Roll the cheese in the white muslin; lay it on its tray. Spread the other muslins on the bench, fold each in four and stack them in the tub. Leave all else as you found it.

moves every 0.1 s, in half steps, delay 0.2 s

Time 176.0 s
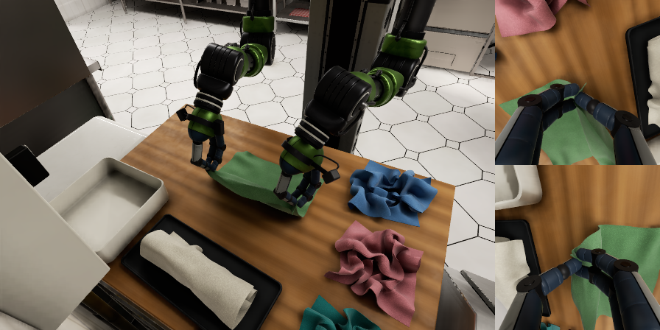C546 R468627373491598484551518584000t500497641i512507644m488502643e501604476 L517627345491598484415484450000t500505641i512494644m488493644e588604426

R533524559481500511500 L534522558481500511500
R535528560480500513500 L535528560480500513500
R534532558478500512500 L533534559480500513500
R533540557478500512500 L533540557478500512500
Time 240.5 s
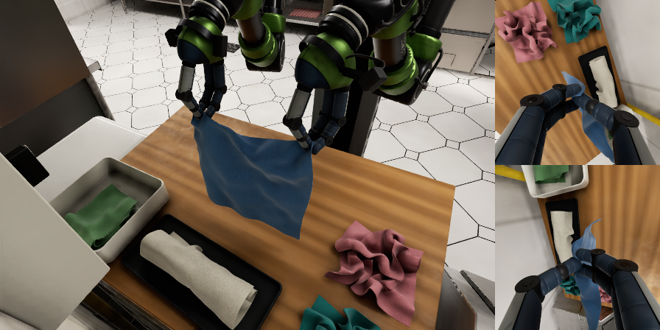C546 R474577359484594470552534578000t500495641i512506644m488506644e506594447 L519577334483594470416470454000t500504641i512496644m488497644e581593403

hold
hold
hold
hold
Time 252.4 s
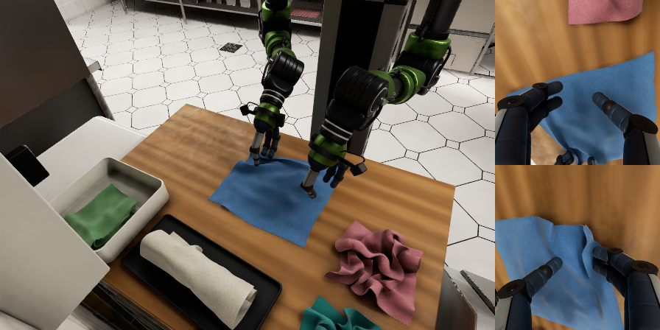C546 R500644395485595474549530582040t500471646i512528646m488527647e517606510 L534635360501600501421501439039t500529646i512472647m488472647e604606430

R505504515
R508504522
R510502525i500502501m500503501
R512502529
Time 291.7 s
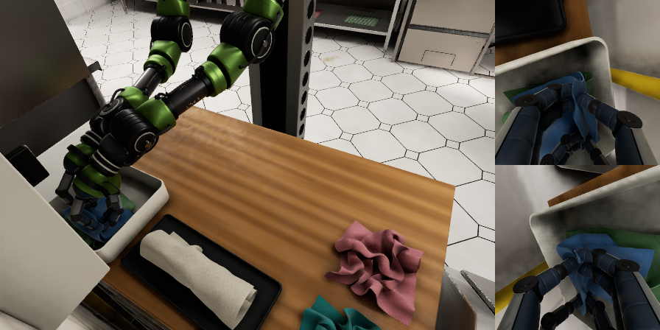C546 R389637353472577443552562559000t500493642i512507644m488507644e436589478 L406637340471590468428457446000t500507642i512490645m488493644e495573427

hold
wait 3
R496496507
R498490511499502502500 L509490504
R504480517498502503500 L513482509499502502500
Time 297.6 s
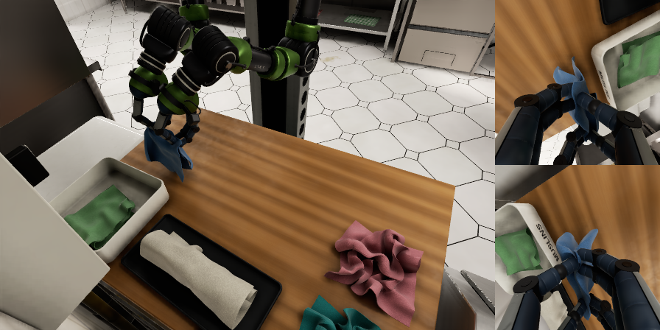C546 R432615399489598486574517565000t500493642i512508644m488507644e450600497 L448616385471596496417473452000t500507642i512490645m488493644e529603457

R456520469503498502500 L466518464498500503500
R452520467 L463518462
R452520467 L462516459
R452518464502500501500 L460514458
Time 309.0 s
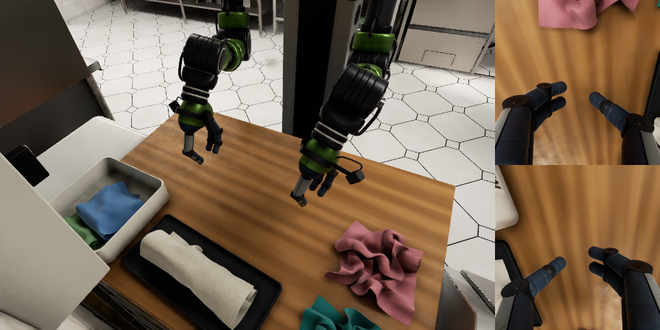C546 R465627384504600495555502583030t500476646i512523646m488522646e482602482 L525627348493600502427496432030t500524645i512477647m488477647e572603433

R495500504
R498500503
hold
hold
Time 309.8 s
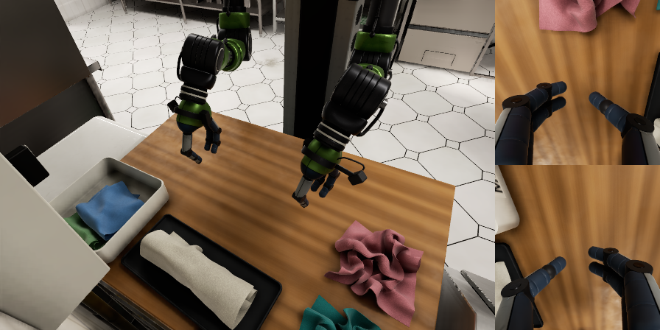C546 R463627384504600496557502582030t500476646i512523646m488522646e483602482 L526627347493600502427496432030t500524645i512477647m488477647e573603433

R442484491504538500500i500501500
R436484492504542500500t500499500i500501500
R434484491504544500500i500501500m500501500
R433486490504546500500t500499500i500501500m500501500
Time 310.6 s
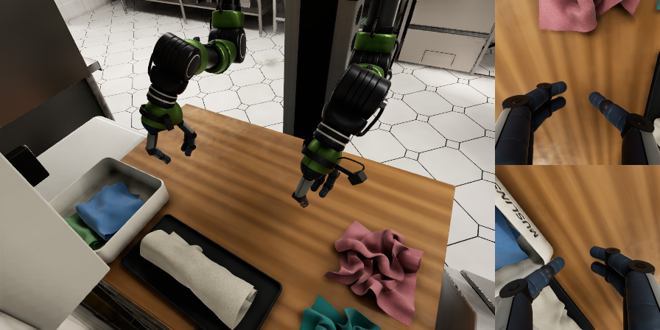C546 R446623381503600499585498553034t500474646i512525647m488525646e478598471 L526627347493600502427496432030t500524645i512477647m488477647e573603433

R434496491506546502500i500501500m500501500
R437498491506546502500t500499500i500501500m500501500
R439500492506546502500i500501500m500501500
R440502490506546502500t500499500i500501500m500501500
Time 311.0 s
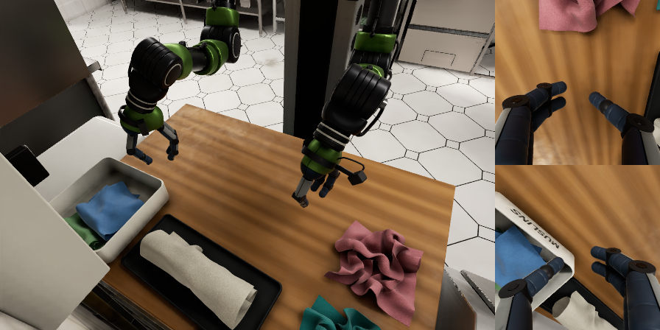C546 R435623379503600501595497531036t500473646i512526647m488526647e474594464 L526627347493600502427496432030t500524645i512477647m488477647e573603433

R442504491506546502500t500499500i500501500m500501500
R442504491506546502500t500499500i500501500m500501500
R440506490506546502500i500501500
R440510490506544502500
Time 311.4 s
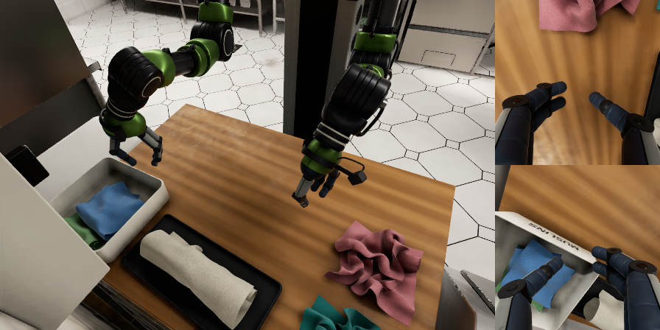C546 R426623377503600504600497506038t500472646i512527647m488527647e469588457 L526627347493600502427496432030t500524645i512477647m488477647e573603433

R440520490503542502500
R444530490503538502500
R455536492502530501500
R467536496502522501500
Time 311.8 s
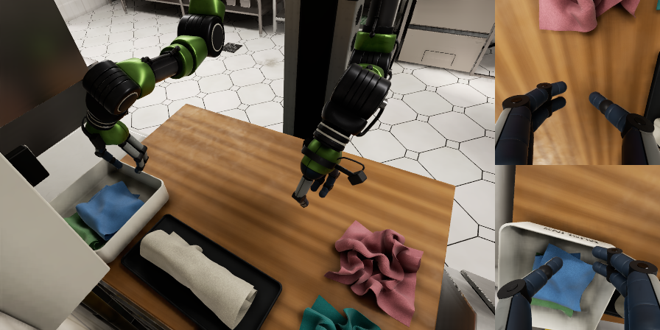C546 R417626375504600506598497482039t500471646i512528647m488527647e464580450 L526627347493600502427496432030t500524645i512477647m488477647e573603433

R479528499
R490514501499506502500
hold
R501500503
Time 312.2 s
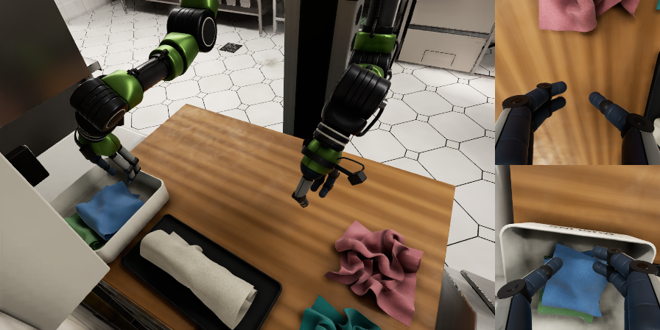C546 R411631373504600507595498470039t500471646i512528647m488528647e459574445 L526627347493600502427496432030t500524645i512477647m488477647e573603433

hold
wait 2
R502504501
R502510501
R503522502502500501500
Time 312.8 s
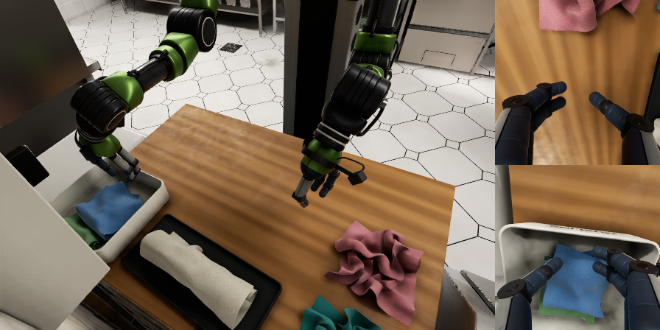C546 R411632374503600506595498470039t500471646i512528647m488528647e459574445 L526627347493600502427496432030t500524645i512477647m488477647e573603433

R503530502501500503500
R503536502
R503536502501500503500
R502532501
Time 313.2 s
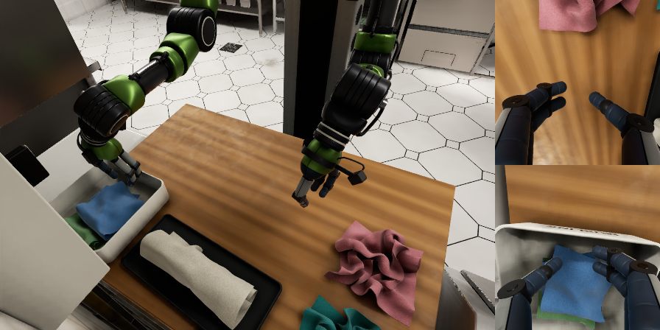C546 R411635373503600507595499470039t500471646i512528647m488528647e459574445 L526627347493600502427496432030t500524645i512477647m488477647e573603433

R502524504
R501516503
R501512503
R501510503
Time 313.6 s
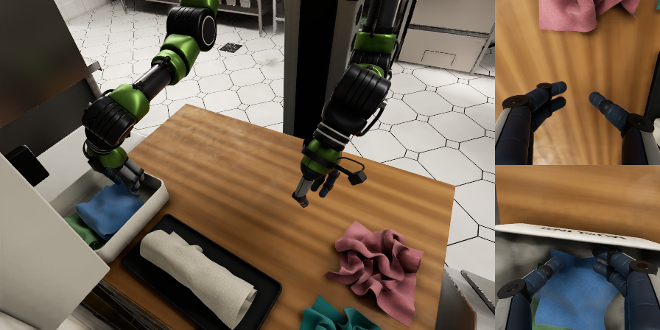C546 R411640373502600507595500470039t500471646i512528647m488528647e459573444 L526627347493600502427496432030t500524645i512477647m488477647e573603433

R501512503
R501512503
R501514503
R502512504
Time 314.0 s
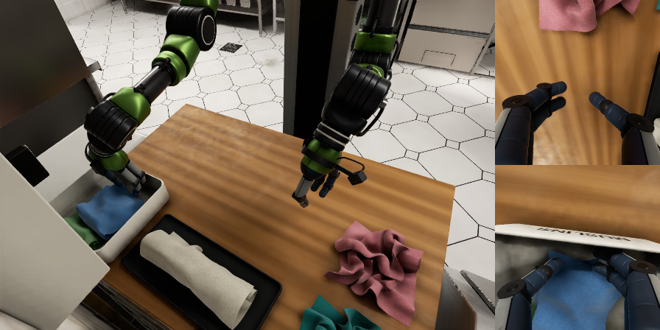C546 R411642373502600507595500470039t500471646i512528647m488528647e459573444 L526627347493600502427496432030t500524645i512477647m488477647e573603433

R502508504
hold
hold
Rm500501500
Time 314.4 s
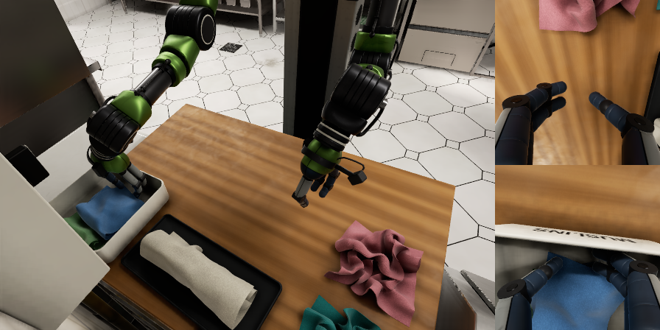C546 R411644373502600507595500470039t500471646i512528647m488527646e459572443 L526627347493600502427496432030t500524645i512477647m488477647e573603433

R501502503
hold
hold
Rm500501501
hold
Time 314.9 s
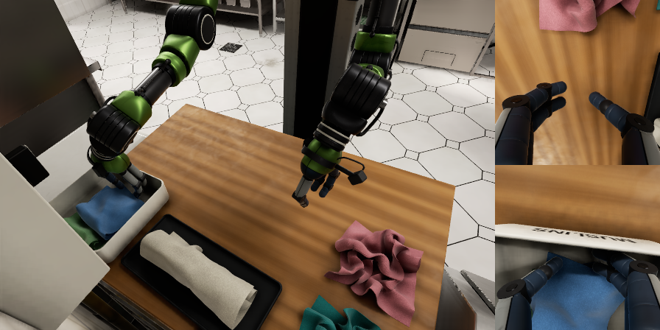C546 R411644373502600507595500470039t500471646i512528647m488527646e459572443 L526627347493600502427496432030t500524645i512477647m488477647e573603433

hold
R502502504500498500500m500502501
R501504506t500497500i500502500m500504501
R502504504t500497499
R505504503500502500500t500495499i500504500m500507501
R506504502t500495500m500508501
R509504501500504500500t500495500i500504500m500510501
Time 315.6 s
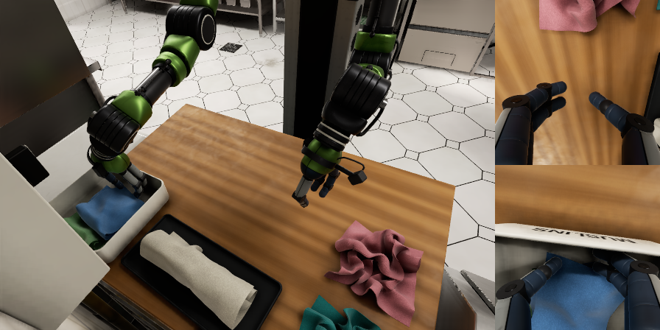C546 R411644373502600507596500470042t500470645i512529647m488528646e459573443 L526627347493600502427496432030t500524645i512477647m488477647e573603433

R509504501501504498500t500498501m500510501
R509504501t500497500i500504500m500511500
R507504500500504500500t500497500m500511500
R507502500500504500500t500495500i500504500m500511500
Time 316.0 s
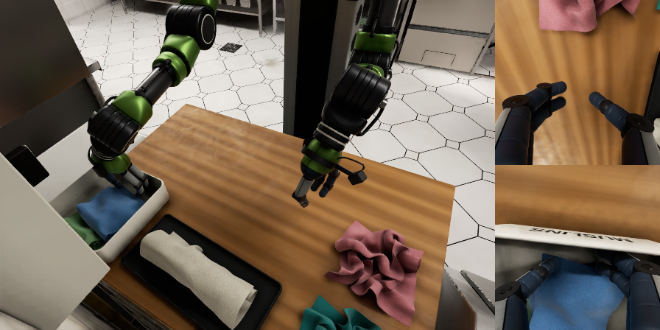C546 R412644373502600506595500469051t500465645i512533647m488532646e459572443 L526627347493600502427496432030t500524645i512477647m488477647e573603433

R509502501m500509500
R509502501502504501500t500494501i500504500m500509501
R509502501
R507502500500504500500t500494500i500505500m500507500
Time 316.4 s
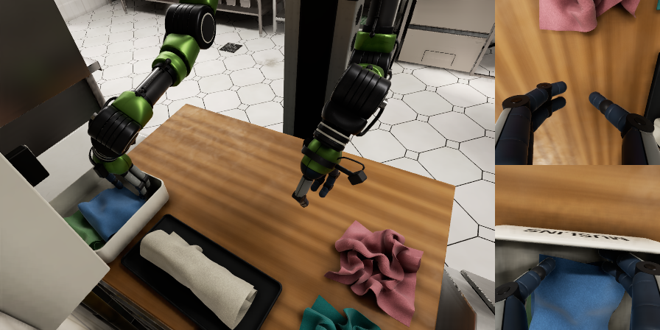C546 R413645372503600506594500467061t500461645i512537647m488542646e459571442 L526627347493600502427496432030t500524645i512477647m488477647e573603433

R506504502t500495500m500505500
R506504502500504500500t500494499i500504500m500506500
R506502502i500503500
R509502501t500494500i500504500m500506501
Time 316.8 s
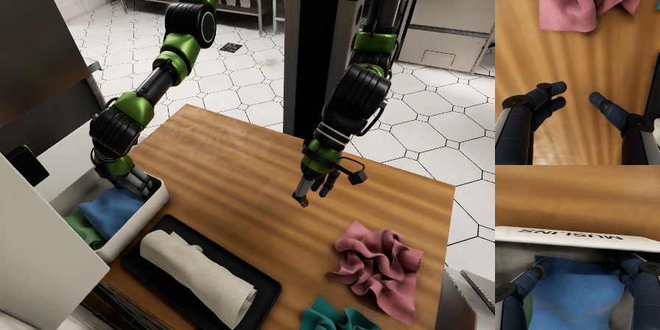C546 R414644372502600506594500465071t500456646i512541647m488546646e460570441 L526627347493600502427496432030t500524645i512477647m488477647e573603433

R509502501
R509502501500502500500m500503500
Rt500499500i500499500m500502500
Rt500507500i500495500m500496500
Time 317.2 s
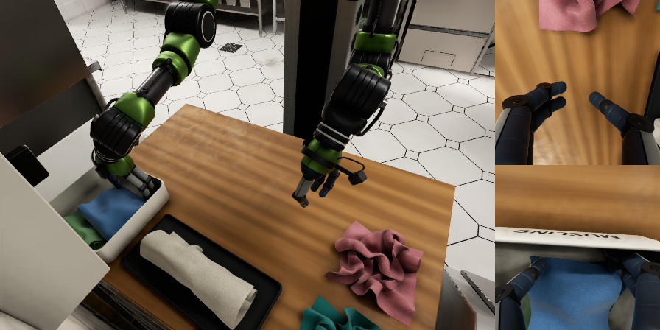C546 R415644371502600506593500464080t500450645i512545647m488550647e460570441 L526627347493600502427496432030t500524645i512477647m488477647e573603433

Rt500513499i500491499m500491500
Rt500517499i500488499m500488500
Rm500489500
Rt500508500i500493500m500490500
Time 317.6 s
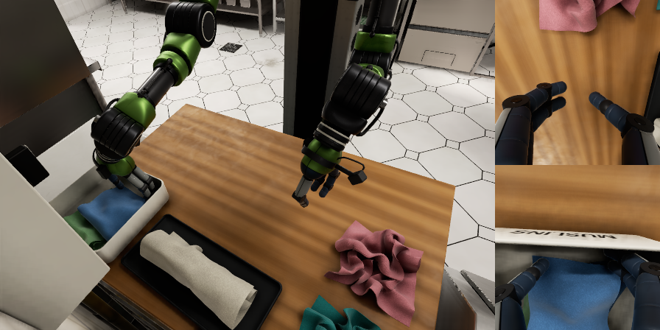C546 R415644371503600506593500463072t500455645i512541646m488548646e460570441 L526627347493600502427496432030t500524645i512477647m488477647e573603433

Ri500495500m500492500
Ri500496500
Ri500497500m500496500
hold
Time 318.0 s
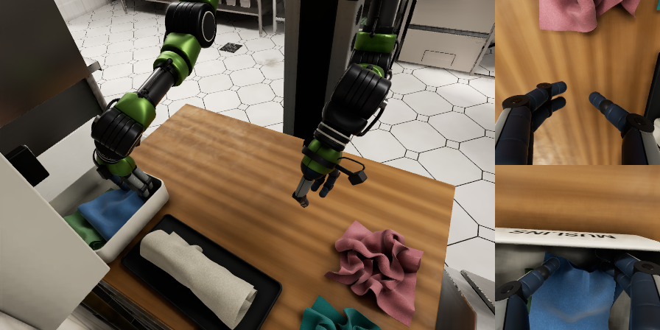C546 R415644371503600506593500463049t500468645i512531646m488537646e460570441 L526627347493600502427496432030t500524645i512477647m488477647e573603433

hold
R501498506t500500501
R501492506t500498501i500502501m500499501
R501488506t500492501i500510501m500505501
R501482503t500495500i500507500m500502500
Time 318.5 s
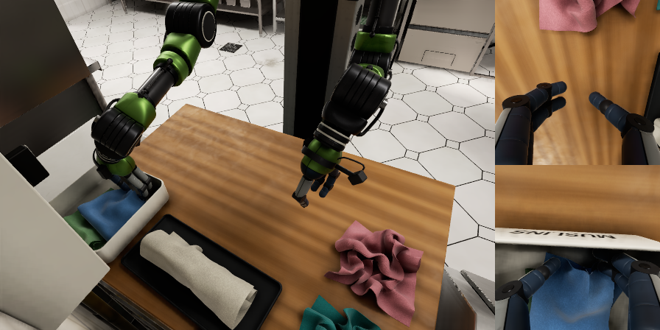C546 R415644371503600506593500463046t500468645i512528646m488534646e460570441 L526627347493600502427496432030t500524645i512477647m488477647e573603433

R501480503t500492500i500510500m500506500
R501478503
R501480503m500504500
R501478503t500499500i500501500m500501500
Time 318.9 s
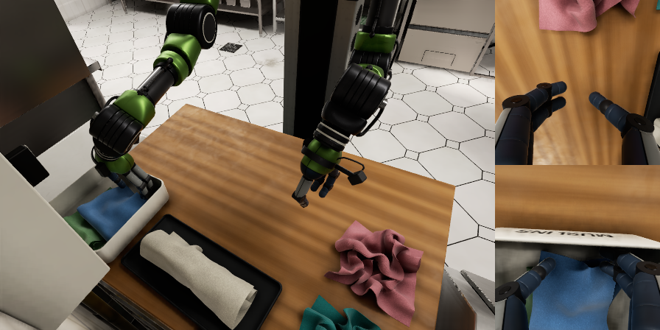C546 R415642371502600506593500463061t500460646i512538647m488538647e461571441 L526627347493600502427496432030t500524645i512477647m488477647e573603433

R501476503t500501500
R501472503t500503500i500497500m500497500
R501462503t500505500i500496500m500496500
R502452504t500503500i500497500m500497500
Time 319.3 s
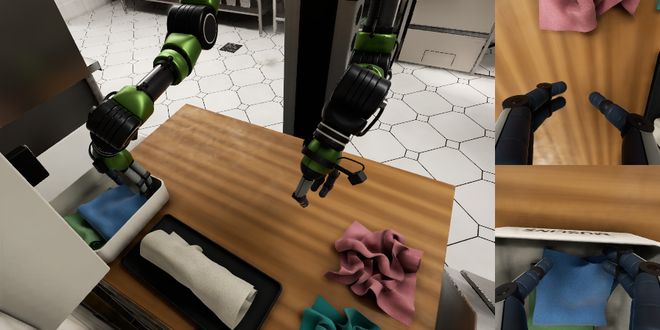C546 R415639371502600506593500463065t500459646i512540647m488540647e461571442 L526627347493600502427496432030t500524645i512477647m488477647e573603433

R502442504t500504500i500497500m500497500
R502440504t500511498i500491499m500491499
R510442506500492500500t500502500i500499500m500499500
R521450509500484500500t500509498i500493499m500493499
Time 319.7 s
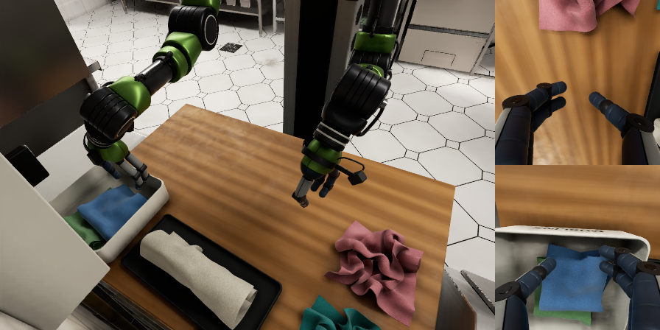C546 R415632371502600506593500463056t500464646i512536647m488536647e461573443 L526627347493600502427496432030t500524645i512477647m488477647e573603433

R536460514498472499500t500500501i500498500m500498500
R547468516496464500500t500503500i500497500m500497500
R554476520496458500500t500498501m500500501
R555482521496456500500
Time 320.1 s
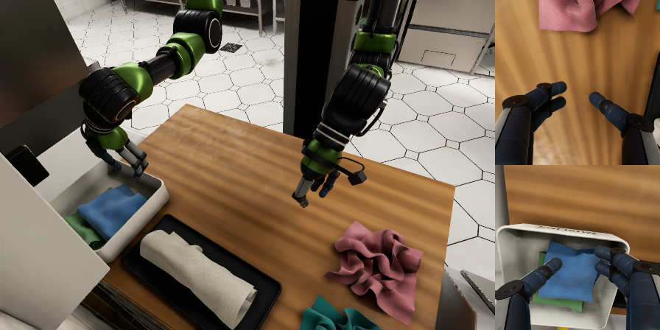C546 R419624372502600505596500472043t500470645i512531646m488530646e463576445 L526627347493600502427496432030t500524645i512477647m488477647e573603433

R554488520496456500500
R550494518496460500500m500499500
R542496515496466500500
R532498513496474500500
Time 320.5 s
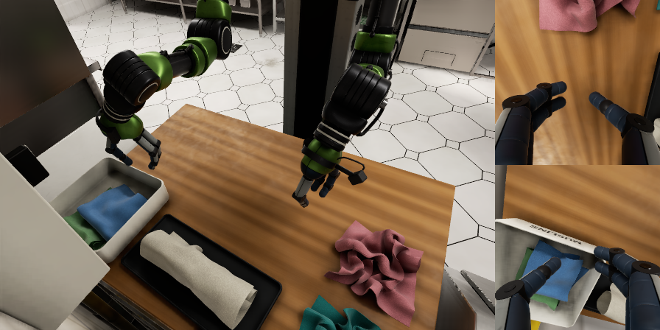C546 R427622375501600503600499495044t500469646i512530646m488531647e468584452 L526627347493600502427496432030t500524645i512477647m488477647e573603433

R521498509
R510498506
R504498505500496500500
hold
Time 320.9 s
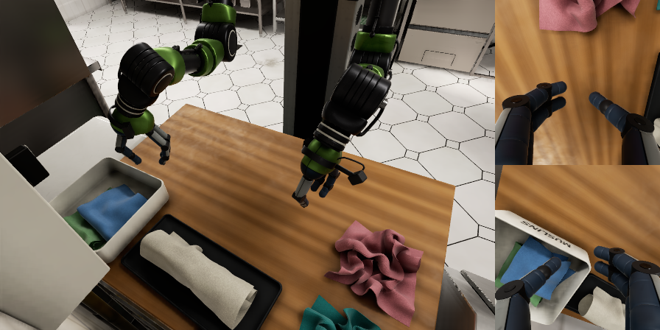C546 R432621376501600501600499509044t500469646i512530646m488530647e472589457 L526627347493600502427496432030t500524645i512477647m488477647e573603433

hold
hold
R513500501500496500500
R529500499498490499500t500501500
R554500497498480499500t500504499i500498500m500497499
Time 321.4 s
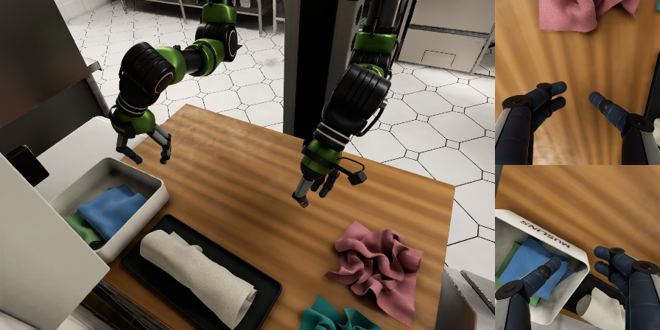C546 R432621377501600501599499510044t500469646i512530646m488530647e472589458 L526627347493600502427496432030t500524645i512477647m488477647e573603433

R574500495497472498500t500502500m500497500
R593502493497464498500t500504499i500498500m500497499
R602502492497460498500t500501500i500498500m500498500
R609502489497458498500t500503500m500498500
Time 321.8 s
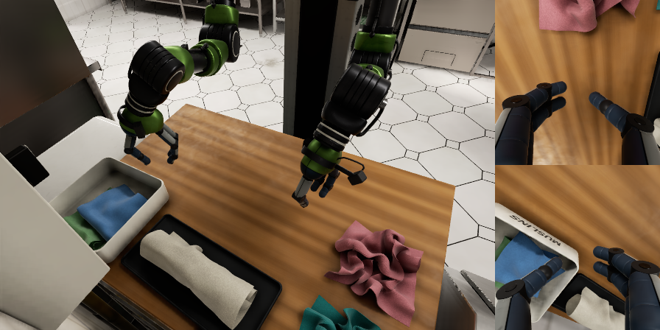C546 R439622376501600501598499518040t500471645i512529646m488528646e475591460 L526627347493600502427496432030t500524645i512477647m488477647e573603433

R613504487497456498500t500500501i500498501
R615506484495456497500t500502500i500498500m500498500
R616506482494456498500t500500501m500499500
R616508482496456500500i500499500
